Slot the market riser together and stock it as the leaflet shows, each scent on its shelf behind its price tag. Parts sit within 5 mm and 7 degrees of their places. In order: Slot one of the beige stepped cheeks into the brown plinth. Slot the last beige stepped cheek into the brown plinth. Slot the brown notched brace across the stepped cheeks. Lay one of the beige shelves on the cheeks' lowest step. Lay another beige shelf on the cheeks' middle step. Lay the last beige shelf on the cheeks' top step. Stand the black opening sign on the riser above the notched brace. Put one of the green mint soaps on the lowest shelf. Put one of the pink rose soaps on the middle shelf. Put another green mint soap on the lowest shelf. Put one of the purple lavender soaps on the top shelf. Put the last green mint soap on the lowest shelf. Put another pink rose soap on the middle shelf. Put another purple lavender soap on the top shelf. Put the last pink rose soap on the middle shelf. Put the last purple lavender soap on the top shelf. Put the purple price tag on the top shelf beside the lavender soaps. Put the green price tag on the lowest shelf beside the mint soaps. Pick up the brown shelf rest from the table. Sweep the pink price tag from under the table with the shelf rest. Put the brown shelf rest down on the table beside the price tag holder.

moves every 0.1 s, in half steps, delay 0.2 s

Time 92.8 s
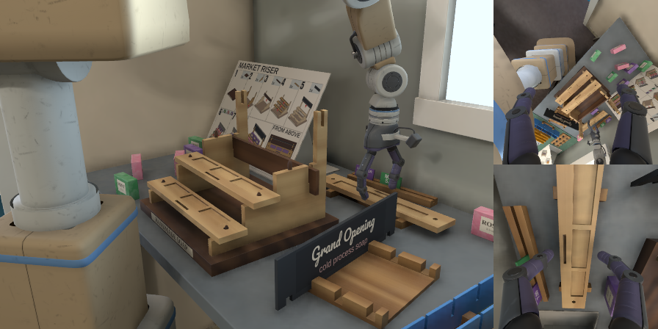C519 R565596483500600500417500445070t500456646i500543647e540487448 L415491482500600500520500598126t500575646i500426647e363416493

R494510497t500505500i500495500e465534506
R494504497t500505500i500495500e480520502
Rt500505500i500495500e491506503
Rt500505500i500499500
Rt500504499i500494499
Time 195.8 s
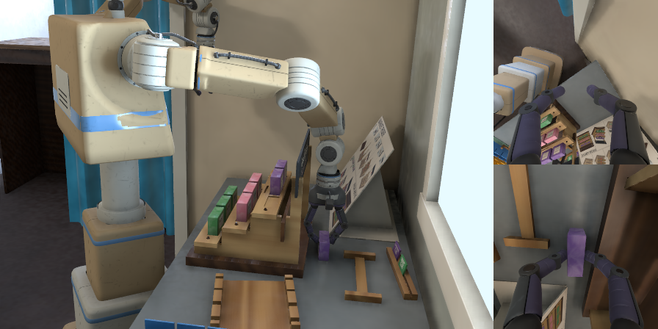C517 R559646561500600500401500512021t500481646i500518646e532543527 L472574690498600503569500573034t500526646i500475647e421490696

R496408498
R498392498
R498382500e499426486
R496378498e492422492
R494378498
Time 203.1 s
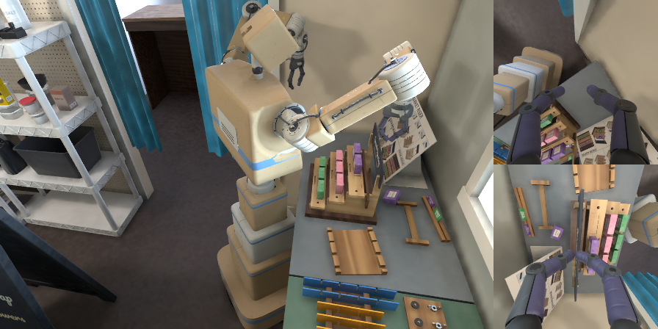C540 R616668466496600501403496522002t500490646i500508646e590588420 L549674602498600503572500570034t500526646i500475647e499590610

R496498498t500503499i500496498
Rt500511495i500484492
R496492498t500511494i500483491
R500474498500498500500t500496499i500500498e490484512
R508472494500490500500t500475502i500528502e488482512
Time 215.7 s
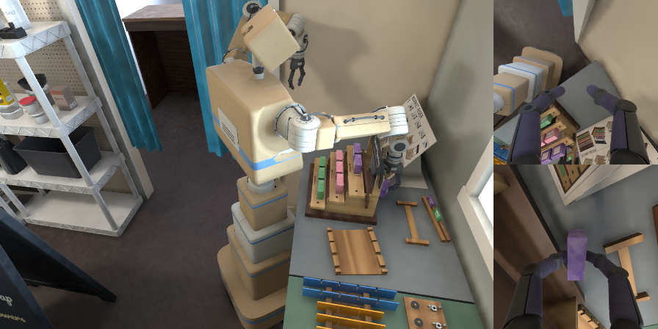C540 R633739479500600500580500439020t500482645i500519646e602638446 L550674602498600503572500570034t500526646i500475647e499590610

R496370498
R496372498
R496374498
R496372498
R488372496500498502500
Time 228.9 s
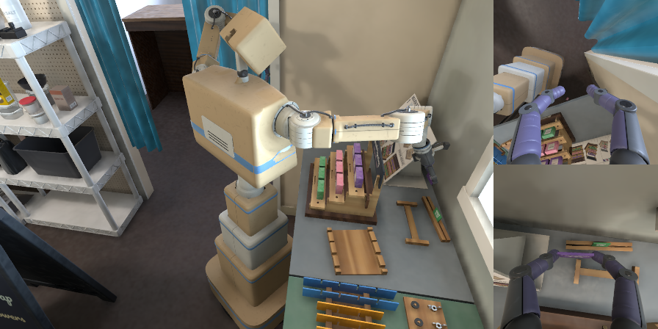C540 R666713466547588495488501401050t500466646i500533646e606631429 L508674606497600502552500585034t500526646i500475647e456590601

R401420530498506496500e489416534
R395424530496506496500e481404552
R396428528496506496500e471402564
R396428526496506496500e457396571
R396432526496506496500e441392579
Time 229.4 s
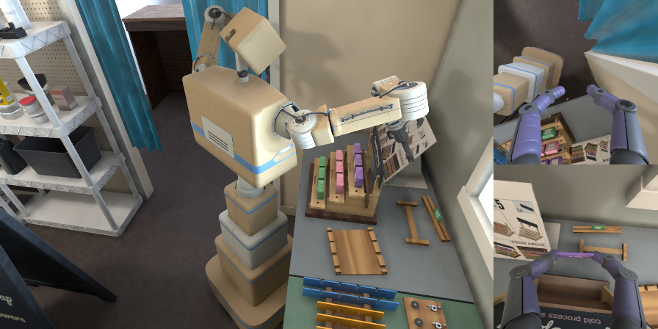C540 R641691474552585493485501401050t500466646i500533646e603611430 L508674606497600502552500585034t500526646i500475647e456590601

R394438526496508496500e423396587
R392452528496508496500e413412589
R392470528496506496500e415440589
R400504526496506496500e430476595
R410536525498506496500e434502607
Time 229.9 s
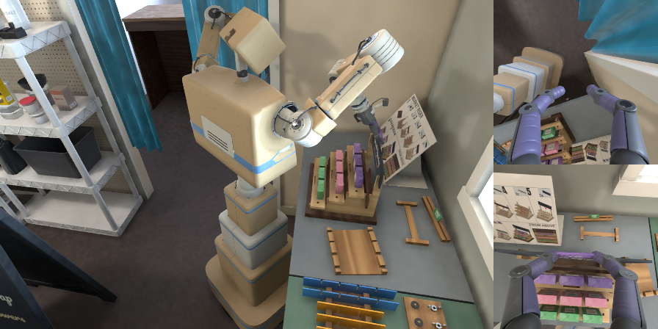C540 R612675482557581489481501402050t500466646i500533646e585583451 L507674606497600502552500585034t500526646i500475647e457590601

R430566519498504498500e450530607
R454584511498502500500
R472590506500502500500
R484586500
R490572496e513574542
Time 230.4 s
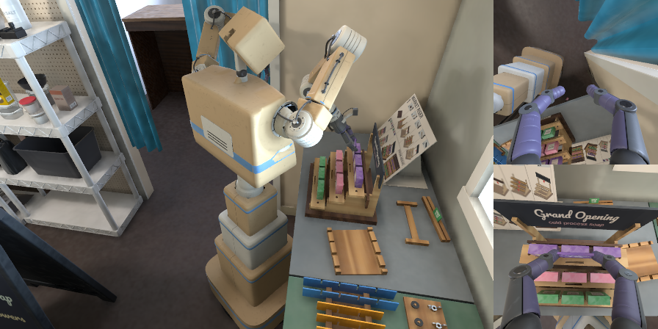C540 R593690488560579486478499403050t500466646i500533646e570587478 L507674606497600502552500585034t500526646i500475647e457590601

R494552498
R498526498
hold
hold
R498498496
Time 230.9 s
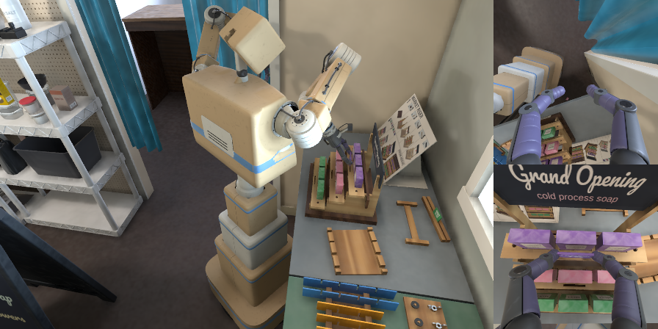C540 R592705488560579486477500403050t500466646i500533646e571603489 L507674606497600502552500585034t500526646i500475647e456590601

hold
R502506496
R506518494500498500500
R506526494
R502526496
R500520496502500500500
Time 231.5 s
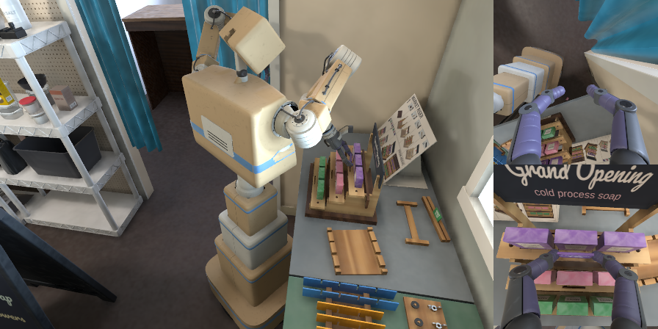C540 R593708488560579486478500402050t500466646i500533646e572605489 L507674606497600502552500585034t500526646i500475647e456590601

R500514496
R498510496
R498506498
R500506498
R500506496
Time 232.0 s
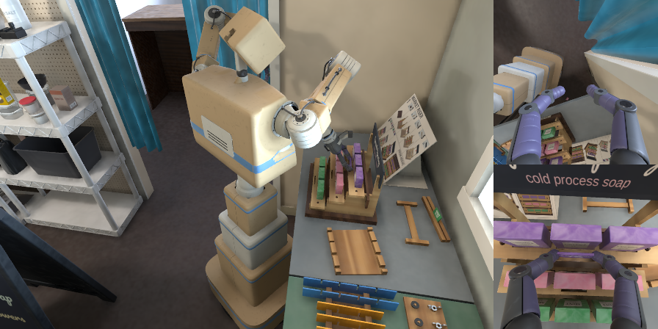C540 R593713488560579487478500402050t500466646i500533646e573610491 L507674606497600502552500585034t500526646i500475647e456590601

hold
hold
hold
hold
R500500496
R502500496
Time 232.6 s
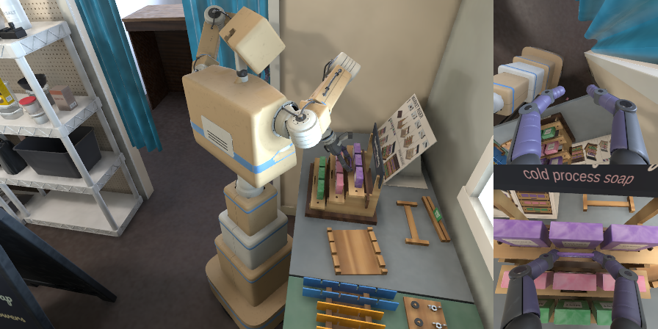C540 R593714488560579487478500402050t500466646i500533646e573612491 L507674606497600502552500585034t500526646i500475647e456590601

R502500496
hold
hold
R500500496t500510498i500487497
R500504496t500504499i500495499
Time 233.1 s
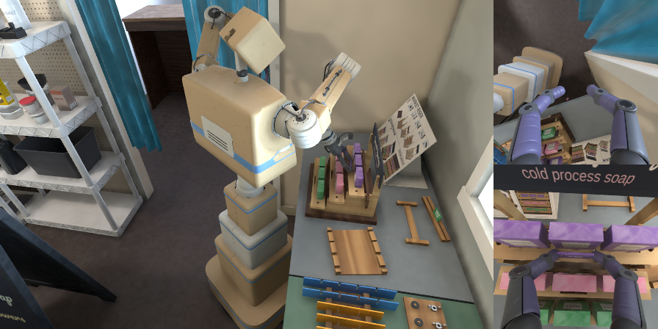C540 R593715487560579487478500402050t500466646i500533646e574612491 L507674606497600502552500585034t500526646i500475647e456590601

Rt500499500i500501500
Rt500497500i500503500
Rt500495500i500504500
R500494498t500494500i500506500
R500474498t500496500i500504500
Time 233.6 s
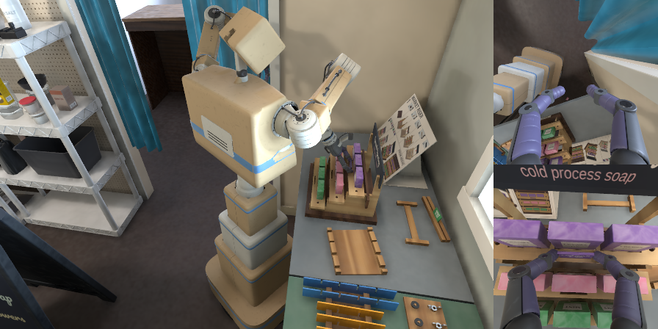C540 R593715487560579487478500402054t500464646i500535646e574613491 L507674606497600502552500585034t500526646i500475647e456590601

R500450496
R498424496
R500402496
R502386496500502500500e487396436
R504378496502504500500e481394422
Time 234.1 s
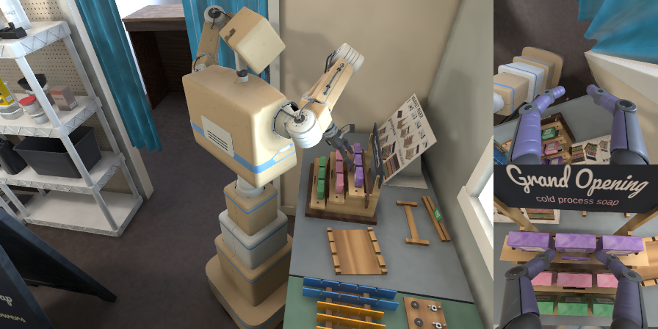C540 R593702487560579487478501402063t500460646i500539646e574603488 L507674606497600502552500585034t500526646i500475647e456590601

R506370496504506500500
R510370494506508500500
R520372494510514500500
R532382491516526498500
R560434481534548499500
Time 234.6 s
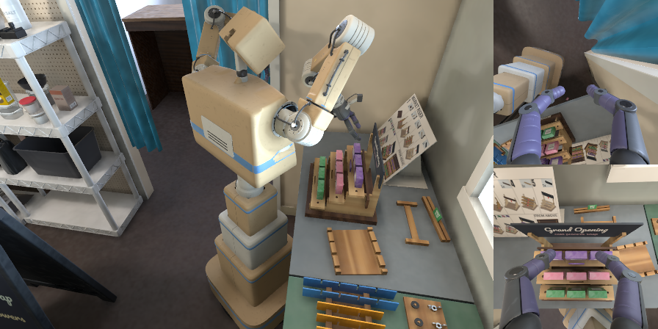C540 R595669487559580488474505404063t500460646i500539646e569576465 L507674606497600502552500585034t500526646i500475647e457590601

R586492471550568499500e553518439
R599540460554578499500e571540449
R593566453554580499500
R587578449552580497500
R581584449548578497500
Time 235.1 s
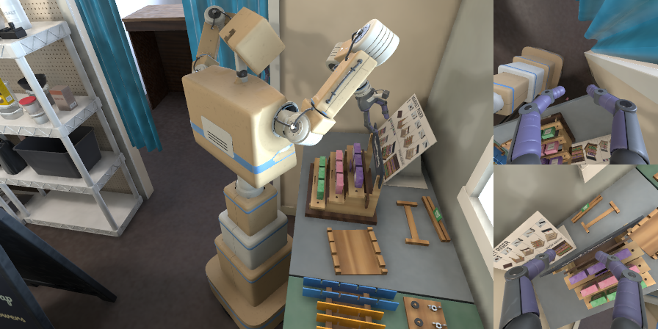C540 R615664481552584489429536440063t500460646i500539646e578575444 L507674606497600502552500585034t500526646i500475647e457590601

R579588451546576499500e569584449
R577588451544574499500e565600441
R577592449544576499500e555608441
R575594447542576499500e541608447
R573594447538576501500e529604454
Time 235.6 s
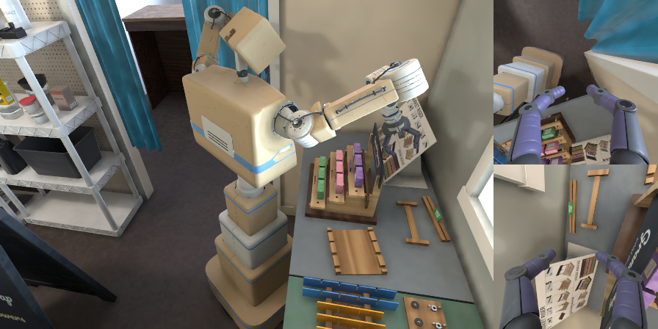C540 R637687468545589491413545519063t500460646i500539646e597596430 L507674606497600502552500585034t500526646i500475647e456590601

R571590449536574501500e519596466
R571594449536574501500e514594478
R569594449534574501500e510584494
R569594449532574501500e508572516
R567594451530574500500
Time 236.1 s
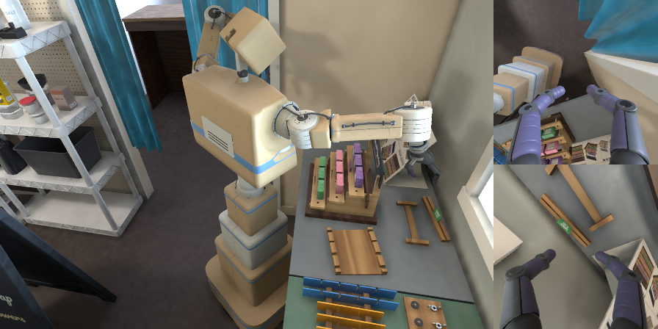C540 R657713455537593494450525583063t500460646i500539646e604623419 L508674606497600502552500585034t500526646i500475647e456590601

R555580459524562500500
R545570467520550500500
R532564475516538500500
R516556484508522498500
R504540494502508498500e483556558
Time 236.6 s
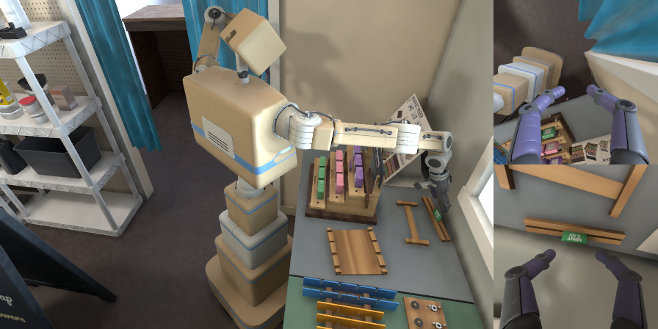C540 R673736445531595496505503600063t500460646i500539646e605642429 L508674606497600502552500585034t500526646i500475647e456590601

R498518500500502498500e487532538
Re494514516
hold
hold
R490504498
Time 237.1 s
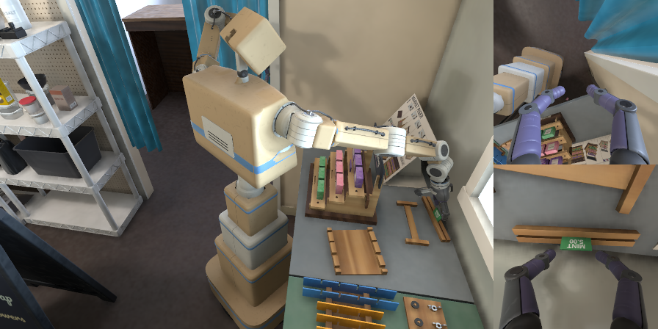C540 R675744444531595496512500599063t500460646i500539646e603653439 L508674606497600502552500585034t500526646i500475647e456590601

R488514498502500500500
R490520498
R492518500
R494508502e486528524
hold
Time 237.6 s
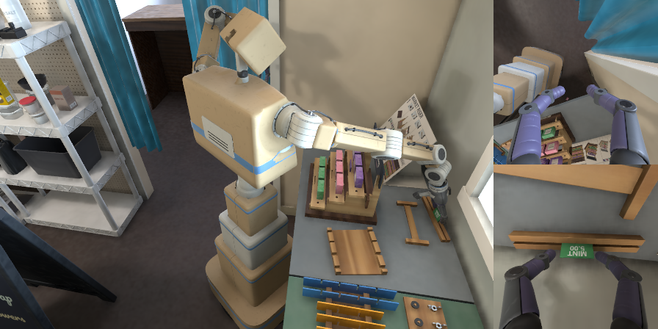C540 R674748443530595497511499599063t500460646i500539646e601656441 L508674606497600502552500585034t500526646i500475647e456590601

hold
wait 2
Rt500505500i500495500
R492496500498498500500
Rt500505500
R494494500500500500500t500505500i500495500
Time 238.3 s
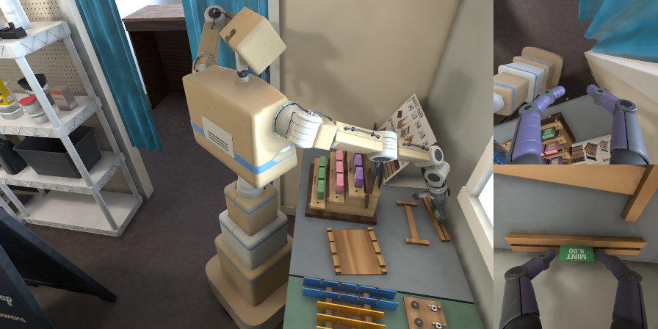C540 R674749444531595497512499599062t500460646i500539646e600660443 L508674606497600502552500585034t500526646i500475647e456590601

R494494500t500505500i500495500
Rt500501500i500499500
Rt500504499i500493499
R494492498t500508498i500487497
R494478498t500512497i500482496e514470482
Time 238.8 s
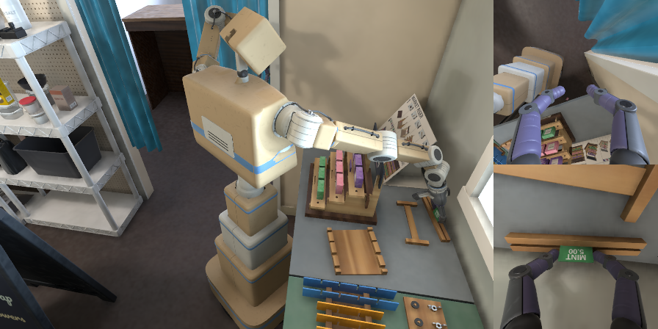C540 R674749444530595497511500599052t500466646i500535647e600660444 L508674606497600502552500585034t500526646i500475647e456590601

R492456500
R484430504t500512498
R474412512
R456404523500500502500
R437408537i500482497e501430452
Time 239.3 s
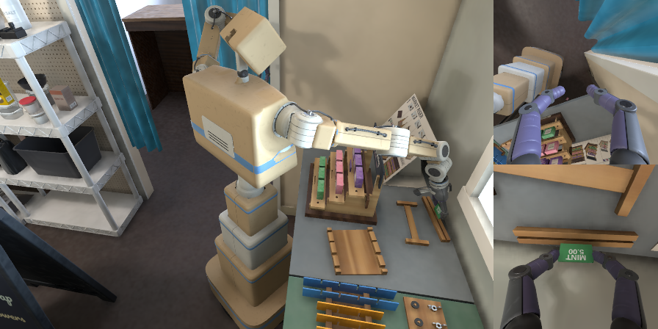C540 R674741444531595496511500599050t500467646i500533646e604648434 L508674606497600502552500585034t500526646i500475647e456590601

R427412545
R423418547500502504500
R421418549
R421418549e500454512
R419418549498502506500e500438528
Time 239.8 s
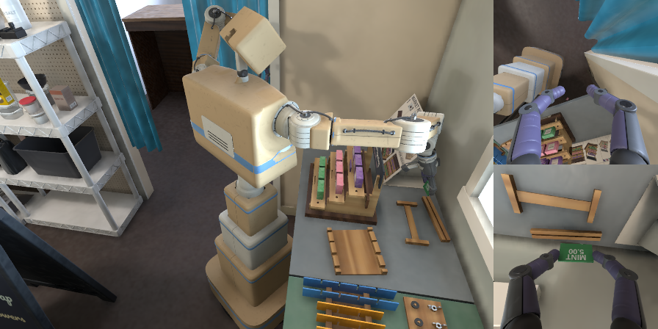C540 R658717454531595497511500599050t500467646i500533647e604630418 L508674606497600502552500585034t500526646i500475647e456590601

R419418549e495422536
R421418549e489414544
R421420549e479406548
R421420547498502506500e471404554
R421418547e465412551
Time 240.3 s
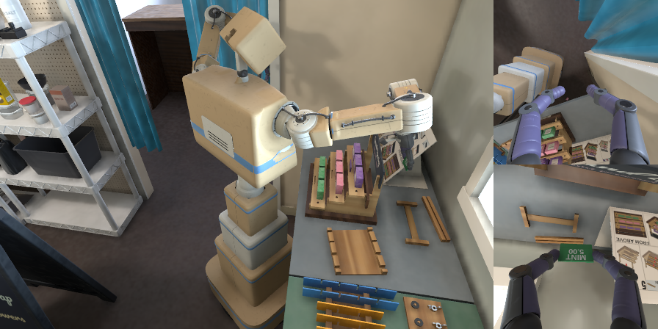C540 R638695468530595497511500599050t500467646i500533647e602612422 L508674606497600502552500585034t500526646i500475647e457590601

R421418547e459420551
R419420549498504504500e451422553
R419428551e449430555
R417444551498502506500e455448553
R421484549e475478558
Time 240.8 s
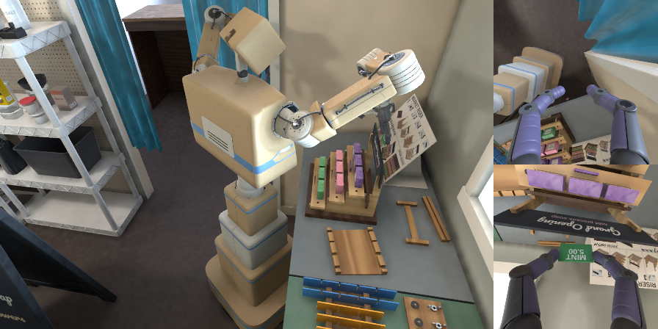C540 R617673481529596496512500599050t500467646i500533647e592589434 L507674606497600502552500585034t500526646i500475647e456590601

R429526545e491502562
R454560529500502504500e509524554
R474574514e521536542
R488568504e521536532
R494548498
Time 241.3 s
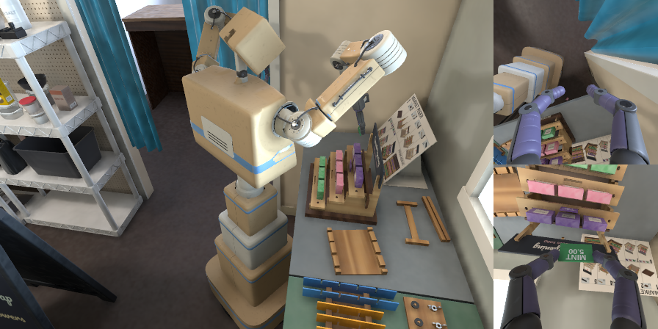C540 R599674494527596495513502599050t500467646i500533647e586584448 L507674606497600502552500585034t500526646i500475647e457590601

R496524496
hold
hold
hold
B498503499
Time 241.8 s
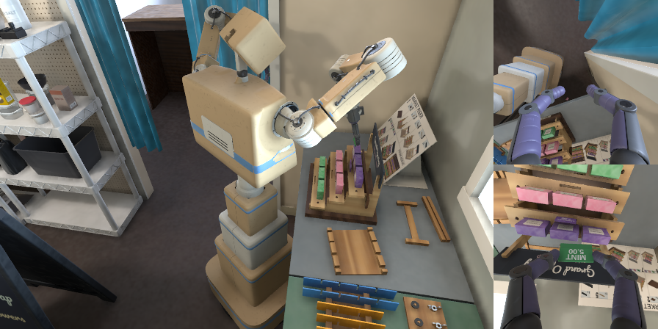C540 R597685494526597495513502599050t500467646i500533647e590590453 L507674606497600502552500585034t500526646i500475647e456590601

B492511495
B484521489
B477529484
R490494502 B473535481
B473536481
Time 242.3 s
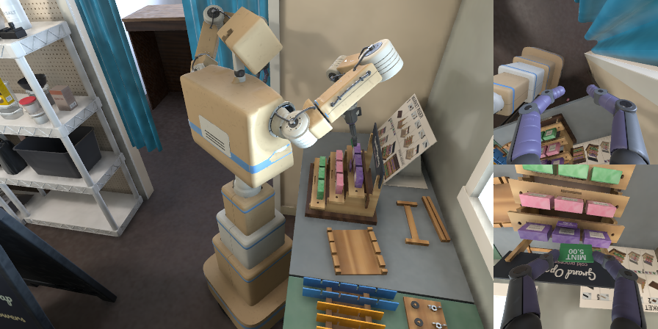C540 R593685493525597495515502599050t500467646i500533647e583590452 L505674606497600502553500585034t500526646i500475647e452590603

B475534483
B481525487
B488514492
hold
hold
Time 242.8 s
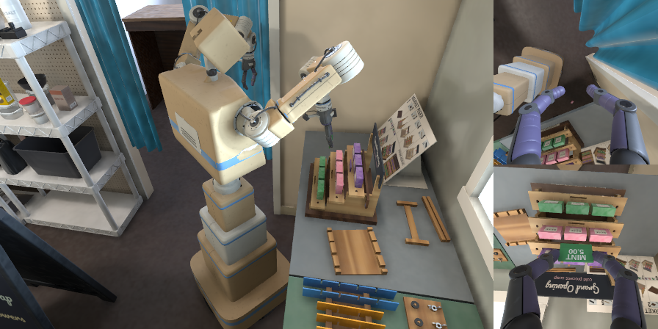C540 R570685493525596493521502598050t500467646i500533647e560590452 L489674612498600502559500581034t500526646i500475647e439590611

hold
hold
hold
hold
hold
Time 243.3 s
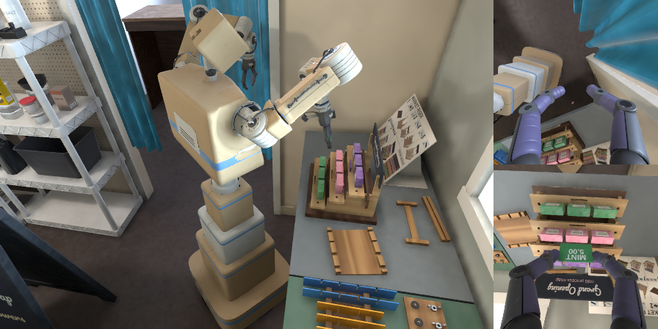C540 R570685492525597493522502598050t500467646i500533647e558590451 L490674611497600502559500581034t500526646i500475647e438590611

hold
R494500498500500496500
R486510502500500492500
R476546504498500488500
R470584506496500482500
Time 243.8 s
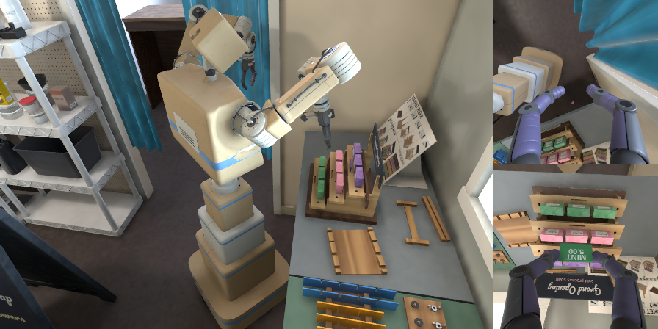C540 R569685492526596493522501598050t500467646i500533647e558590452 L489674611497600502559500581034t500526646i500475647e438590611

R468608509496500478500
R464616509498500478500e480592622
R466614507498500480500e470600612
R470606504498500484500e467604589
R482580500500500490500
